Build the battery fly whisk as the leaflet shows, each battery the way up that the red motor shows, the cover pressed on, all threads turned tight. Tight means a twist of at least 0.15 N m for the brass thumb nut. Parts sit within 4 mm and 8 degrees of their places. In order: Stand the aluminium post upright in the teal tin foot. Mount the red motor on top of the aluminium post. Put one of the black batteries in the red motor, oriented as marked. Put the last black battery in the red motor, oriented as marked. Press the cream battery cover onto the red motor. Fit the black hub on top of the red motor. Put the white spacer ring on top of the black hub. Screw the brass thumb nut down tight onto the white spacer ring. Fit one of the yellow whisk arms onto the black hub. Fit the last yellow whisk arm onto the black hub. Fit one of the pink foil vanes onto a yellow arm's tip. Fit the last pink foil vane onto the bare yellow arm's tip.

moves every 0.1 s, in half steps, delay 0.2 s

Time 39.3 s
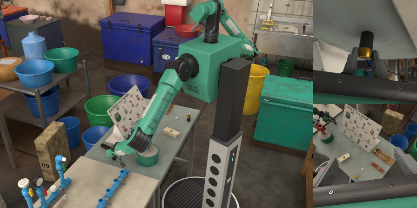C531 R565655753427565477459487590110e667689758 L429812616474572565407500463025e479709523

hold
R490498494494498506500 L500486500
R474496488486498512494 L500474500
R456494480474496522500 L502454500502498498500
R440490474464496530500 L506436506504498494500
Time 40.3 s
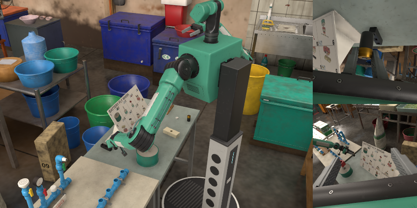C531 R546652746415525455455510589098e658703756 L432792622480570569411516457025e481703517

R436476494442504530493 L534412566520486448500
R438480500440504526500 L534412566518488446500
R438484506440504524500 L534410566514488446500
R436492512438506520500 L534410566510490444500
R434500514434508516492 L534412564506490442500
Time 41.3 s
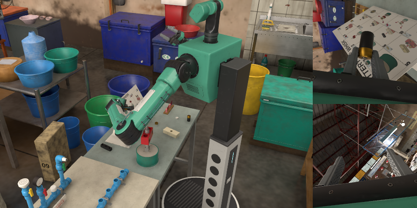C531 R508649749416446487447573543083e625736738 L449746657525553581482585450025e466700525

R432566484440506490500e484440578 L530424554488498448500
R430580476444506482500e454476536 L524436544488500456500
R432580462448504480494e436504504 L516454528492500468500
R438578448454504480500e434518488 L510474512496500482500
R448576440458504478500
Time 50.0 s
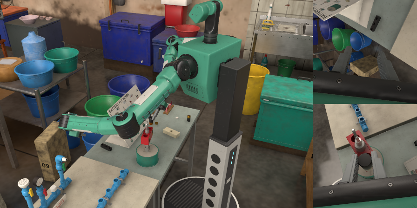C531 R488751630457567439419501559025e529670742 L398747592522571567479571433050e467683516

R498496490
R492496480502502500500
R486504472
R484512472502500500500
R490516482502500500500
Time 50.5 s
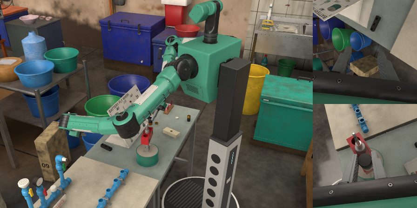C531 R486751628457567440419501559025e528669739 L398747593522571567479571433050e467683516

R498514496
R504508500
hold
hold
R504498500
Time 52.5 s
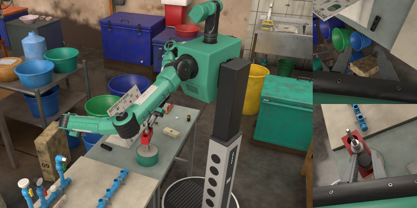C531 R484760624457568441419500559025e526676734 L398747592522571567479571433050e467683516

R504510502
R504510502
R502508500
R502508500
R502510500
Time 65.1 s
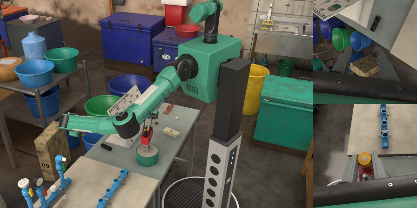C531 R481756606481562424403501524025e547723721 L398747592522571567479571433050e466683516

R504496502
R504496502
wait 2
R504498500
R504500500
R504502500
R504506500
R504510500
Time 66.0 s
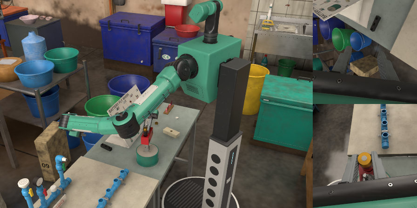C531 R481756606481562424403501524025e548723722 L398747592522571567479571433050e467683516

R504510500
R504510500500500502500
R504510500
R502510500
R502508500
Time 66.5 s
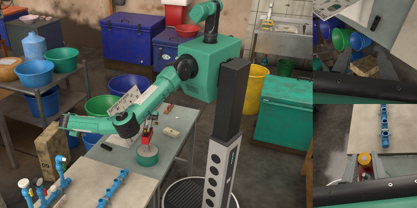C531 R481758606481562424403501524025e548724721 L398747592522571567479571433050e467683516

R504508500
R504510500
R502510500
R502510500
R504510500
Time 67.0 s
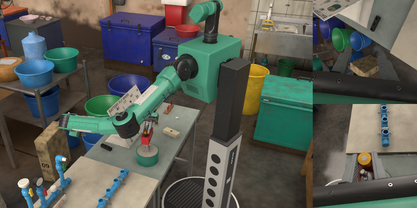C531 R481762606481562424403500524025e549725720 L398747592522571567479571433050e466683516

R504510500
R502508502
R502508500
R504510500
R504498502
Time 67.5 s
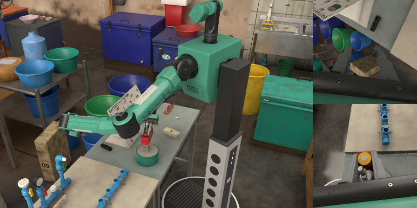C531 R481765606481562424403500524025e550726720 L398747592522571567479571433050e466683516

hold
hold
hold
hold
hold
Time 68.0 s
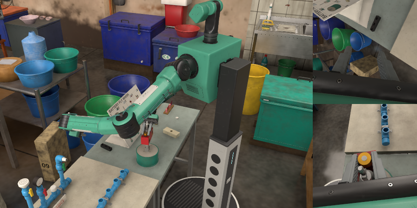C531 R481765606481562424403500524025e550726720 L398747592522571567479571433050e466683516

R502498500500500500515
hold
hold
R504498500
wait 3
R504490508
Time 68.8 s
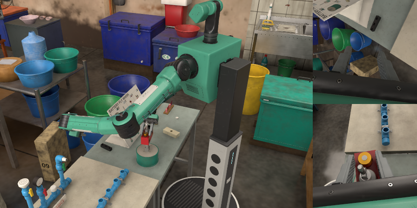C531 R481765606481562424403500524040e550726720 L398747592522571567479571433050e466683516

R506480518
R510466530
R512454540
R514446546
R516444548
R516444548
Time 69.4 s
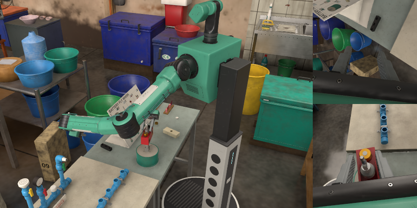C531 R483758612481562424403500524040e551723726 L398747592522571567479571433050e466683516

R514448544500500500534
R510460532
R508474520
R506488508
hold
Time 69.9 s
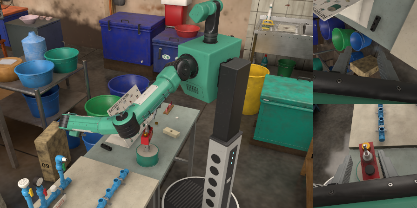C531 R486745624481562424403500525061e554717738 L398747592522571567479571433050e467683516

R502498500
hold
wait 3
R504496496496500500500
R504490490490502502500
R504486484482504502500e514514496
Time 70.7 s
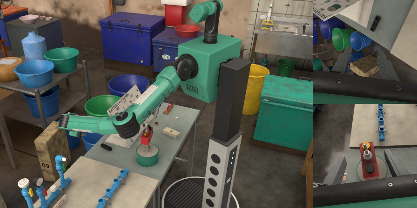C531 R486743625481562424403500524074e554717739 L398747592522571567479571433050e467683516

R502480480474506504500e520520496
R498474480466510506500e528528494
R494468482460514506500e536536490
R488464488456520508500e544540486
R482466498454528508500e552544484
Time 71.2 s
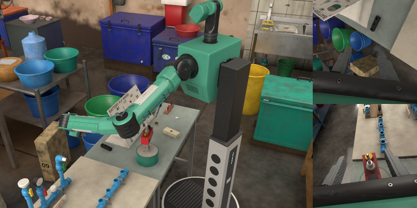C531 R486740620476546414404503529074e559721738 L398747592522571567479571433050e467683516

R476468512452536506500e558546482
R468476530454546506500e564546478
R464490552458554502500e570546476
R464510570462560498500e574546472
R470532588468566492500e578544470
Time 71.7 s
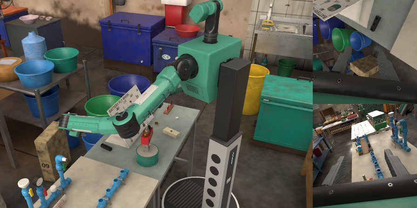C531 R479732622448506415416513552074e573732734 L398747592522571567479571433050e466683516

R480558602476570486500e582540468
R496586612486572478500e582536466
R516608616492572470500e582530466
R540624614498570462500e580524466
R564636606504566456500
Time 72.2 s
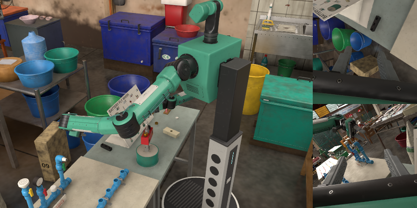C531 R472743646409496460461535585074e595743726 L398747592522571567479571433050e466683516

R586638594508558452500
R602634580510550448500
R614626566512542446500
R618612550512536448500
R616594538510530452500
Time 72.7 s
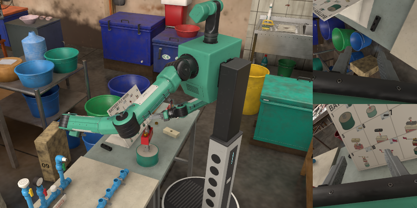C531 R491778673407534515527533590074e616748718 L398747592522571567479571433050e466683516

R608576528508522456500
R594558520508516464500
R576542514506512472500
R552528508504508480500
R528514502502504488500
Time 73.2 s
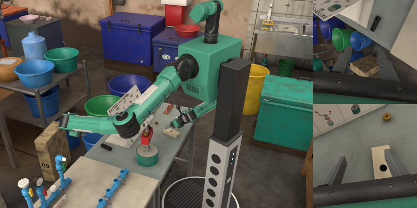C531 R520802682436565540557507582074e629748713 L398747592522571567479571433050e466683516

hold
R502498500
hold
hold
hold
hold
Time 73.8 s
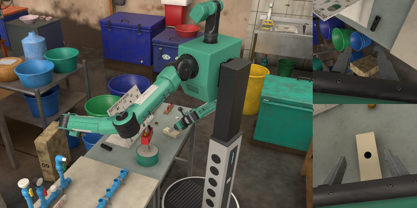C531 R527806683444571543561500579074e631748711 L398747592522571567479571433050e466683516

R500500500
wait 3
R498506506
R494516512
R490528518
R488536518
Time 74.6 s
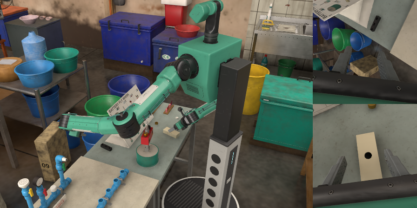C531 R526807684444571543561500579074e631748711 L398747592522571567479571433050e466683516

R488538514
R490536510
R494526506
R496516504
hold
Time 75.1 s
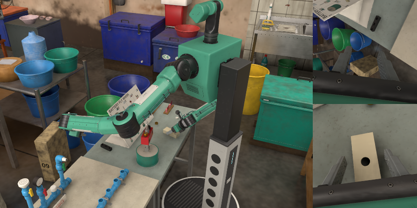C531 R523816688444571543561500579074e627748711 L398747592522571567479571433050e466683516

hold
R502498500498500502460
R504500500500500502460
R504500500500500500460
R502500498500500500460
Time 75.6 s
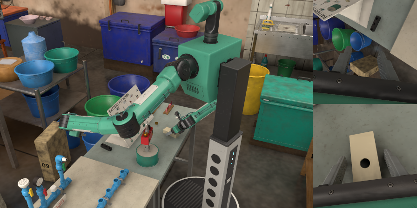C531 R522818688444571543561500579062e626749711 L398747592522571567479571433050e466683516

R502500500500500500490
R502500500500500500490
R502500500500500500490
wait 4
R502488500
R502474502
R498454502
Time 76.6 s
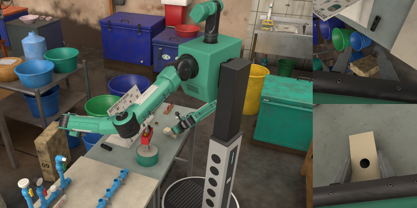C531 R522818688444570543561500579046e627749711 L398747592522571567479571433050e466683516

R494440498500498504500
R478430492498496512500
R458426486496494520500
R438422478494488530500
R426422468492484536500
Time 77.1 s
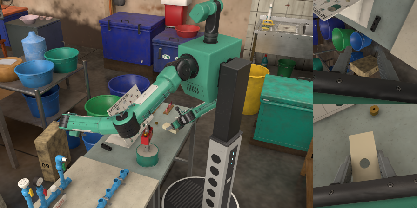C531 R520806687441569541560503580046e628748714 L398747592522571567479571433050e466683516

R422420462490482540500
R424416456490478542500e466500514
R428412452490476542500
R434410448490474540500
R442406444490472538500
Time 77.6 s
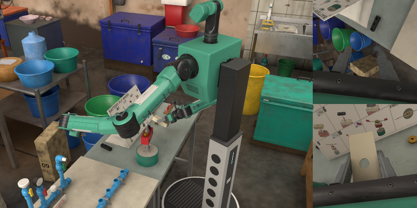C531 R500785679416548526542526587046e622748716 L398747592522571567479571433050e466683516

R452404440490470538500
R460404436492468538500
R468404430494466536500
R476402426496462534500
R486402424496460532500e456494514
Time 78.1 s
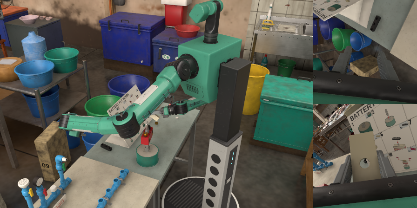C531 R484760663401517499506542590046e613748719 L398747592522571567479571433050e466683516

R496406420500456532500e456492514
R506410414502452530500
R520418408506450528500e456492508
R530424406510448524500e432478530
R540438408516444520500
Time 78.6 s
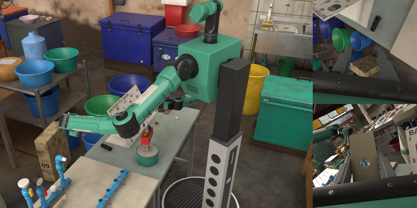C531 R481736642409489461460539583046e603746721 L398747592522571567479571433050e466683516

R548452412522444516500
R554472420528446512500e358402581
R558490428534448508500e352382571
R558508442540452504500e370384551
R554520458546456500500e402406528
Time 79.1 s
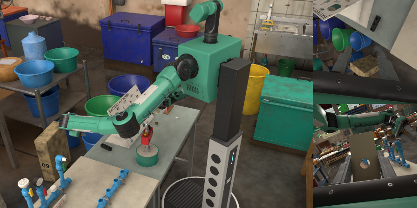C531 R489722620437485424423520560046e577732736 L398747592522571567479571433050e466683516

R548532474550462496500e444450508
R540540490552470494500e460466498
R532546508554478492500e458458500
R520548524558486490500e450446502
R510546538556492488500
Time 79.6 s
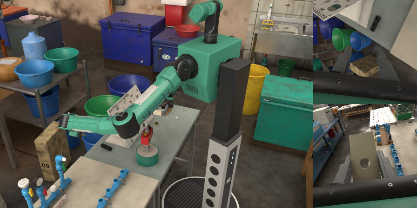C531 R502729608474525407404502527046e556714743 L398747592522571567479571433050e467683516

R504536542552498490500
R502524538540502492500
R502514528526502496500
R502506516514502498500
hold
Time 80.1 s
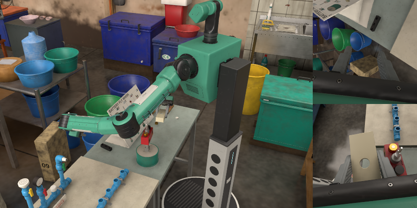C531 R504740617484567427403501522046e545701744 L397747592522571567479571433050e466683516

hold
hold
R492500496
R478500490
R456498484
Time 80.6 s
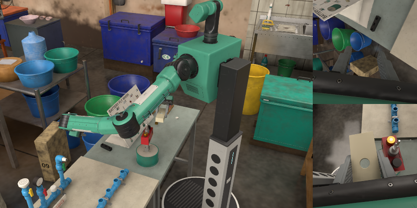C531 R504741619484571432403500523046e543699744 L398747592522571567479571433050e466683516

R440496480
R430496476
R432500476
R448516482
R468532490
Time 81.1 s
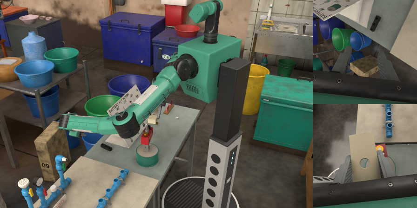C531 R491741615484571432403501523046e537697737 L398747592522571567479571433050e466683516

R488542496
R500548500
R504548500e504518490
R502542502
R502532500
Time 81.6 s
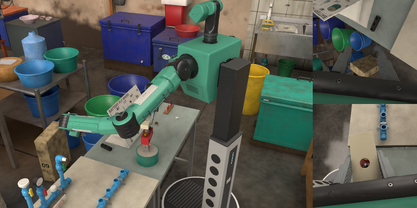C531 R482750613484571431403500523046e535701731 L398747593522571567479571433050e467683516

R504520500
R504510500
hold
hold
hold
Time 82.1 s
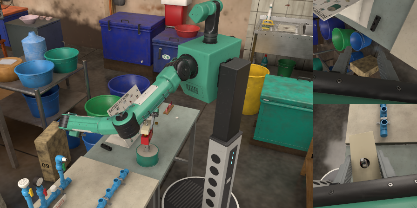C531 R482758613484571431403500523046e536704730 L398747592522571567479571433050e467683516

R504498500
hold
R504502502
R504508502
R504510500
R504510500
R504508500
R504510500
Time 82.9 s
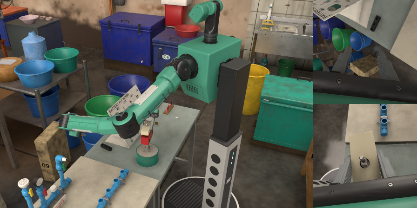C531 R482759613484571432403500523046e536705730 L398747592522571567479571433050e467683516

R502510500
R502510500
R504510500
R504510500
R502508500
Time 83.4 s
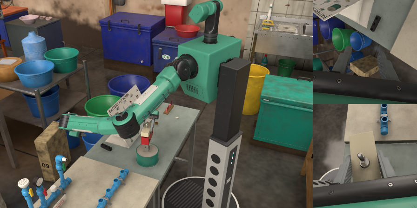C531 R482763613484571431403500523046e537706729 L398747592522571567479571433050e467683516

R504510500
R504514500
R502498500
hold
hold
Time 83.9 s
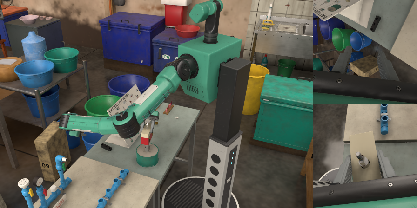C531 R483764613484571431403500523046e537707728 L398747592522571567479571433050e466683516

hold
hold
hold
hold
R504498500500500500514
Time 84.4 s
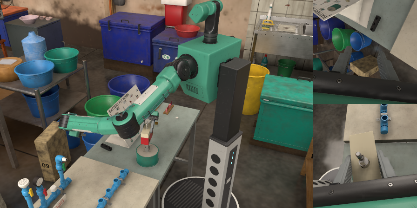C531 R482764613484571432403500523046e537707728 L398747592522571567479571433050e467683516

hold
hold
hold
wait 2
R504488506 L508508510496504496500
R506478514 L512520520492508490500
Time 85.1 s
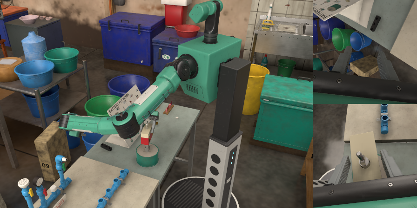C531 R483764613484571432403500523060e537707728 L398747592522571567479571433050e467683516

R506470522 L516532530486512486500e464520538
R508464528 L518542536482514486500e468546548
R510458532 L522550544478516484500
R514450542 L526560550474518484500
R520450552500504500500 L526568558468520486500
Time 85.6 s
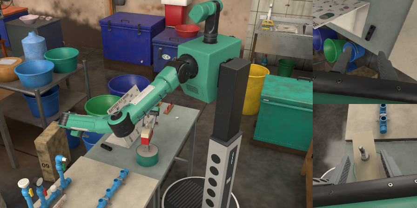C531 R484757618484571432403500523060e538704733 L401756599535575556479565427050e460687523

R530462572500510500500 L524572564464522488500
R542478586500514500500 L522572566464522494500
R548490594500516500500 L522572564464520500500
R552498596500518500500e584490574 L522572562466518504500
R552500596500518500500e590488572 L520574562468518508500
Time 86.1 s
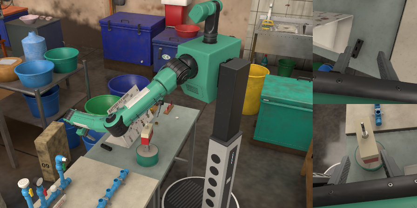C531 R491748636478571433405500531060e548698749 L407776615552582524470543415050e451703546

R550500596500518500500e596486566 L518574562470518512500
R550500596500518500500e604486560 L516574564472516516500
R552500598500520500500e610480556 L516572564476516520500
R552500598500520500500 L516570562482514520500
R552500598500518498500 L512560554488512518500
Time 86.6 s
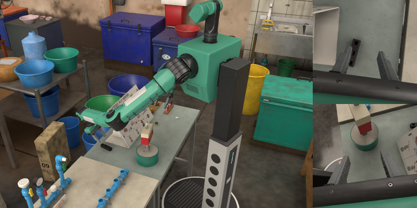C531 R504747662467571438412500547060e574695768 L411796632545589491454515413050e447714571

R552500598500518500500 L508542538492508514500
R550500598500520500500e612458528 L506526524496506512500
R550500598500520500500
R550500598502518500500 L504502502
R552502598502518500500
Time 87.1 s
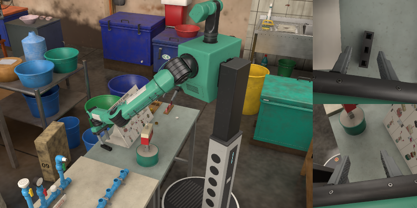C531 R518747689456571445422501563060e606687778 L413809643531593480445500417050e449719587

R552500598500518500500e602450498
R550500598500520500500e596450492
R550500598500520500500e592452486
R552500598500518498500e588462478
R550500598500518498500e584468474
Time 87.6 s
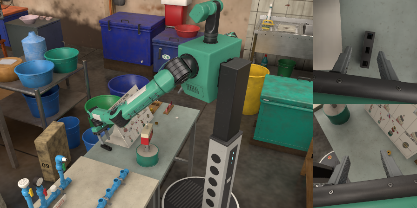C531 R532747715447571454435500576060e635674778 L413809643531593480445500416050e449720587

R550500598500520500500e576472470
R550500598502520500500e572470470
R552500598502518500500
R550498596500518500500 L500498498
R546498592500518500500
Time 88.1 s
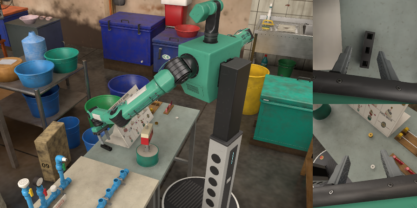C531 R546747742439571464449500586060e658665771 L413809643531593480445500416050e449719588

R542498582500516500500
R532500560500512500500
R520498536500508500500
R508498514
R502498502
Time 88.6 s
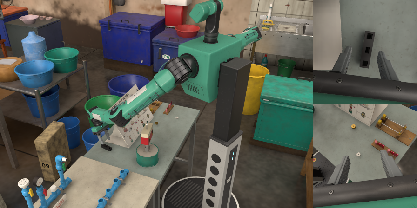C531 R557747763435571472461500592060e669660764 L413809643531593480445500416050e449719588

hold
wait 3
R500498496 L500500496
R500498494 L498500496
hold
hold
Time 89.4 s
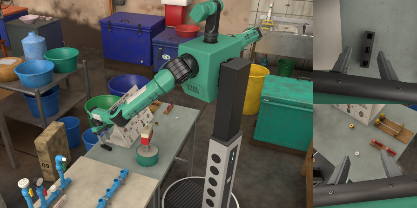C531 R557747764435571473462501593060e670659763 L413809643531593480445500416050e449719588

hold
L502506496
L504514492498500500500
L506526488
L506532488
L506534490
